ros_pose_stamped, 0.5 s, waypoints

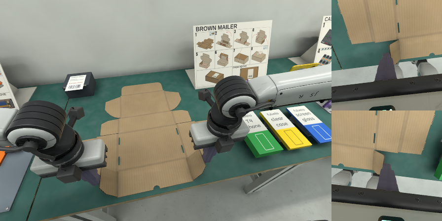R 333 -166 69, 0 -2 -100, 7 -100 2, 0. L 311 170 68, 0 1 -100, 6 -100 -1, 0. Base. Camera 147 -11 514, 67 -9 -74, -13 -99 0
right_pose: {position: {x: 0.3328, y: -0.1657, z: 0.0688}, orientation: {x: 0.999, y: 0.033, z: 0.001, w: 0.008}}
right_gripper: {position: 0.0000}
left_pose: {position: {x: 0.3111, y: 0.1695, z: 0.0682}, orientation: {x: -0.999, y: -0.032, z: 0.001, w: 0.006}}
left_gripper: {position: 0.0000}
base: {forward: 0.0000, left: 0.0000, turn_left: 0.000}

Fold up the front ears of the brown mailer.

right_pose: {position: {x: 0.3296, y: -0.1072, z: 0.0625}, orientation: {x: 0.999, y: 0.033, z: -0.002, w: -0.037}}
right_gripper: {position: 0.0002}
left_pose: {position: {x: 0.3156, y: 0.1120, z: 0.0619}, orientation: {x: -0.999, y: -0.032, z: -0.003, w: -0.040}}
left_gripper: {position: 0.0005}
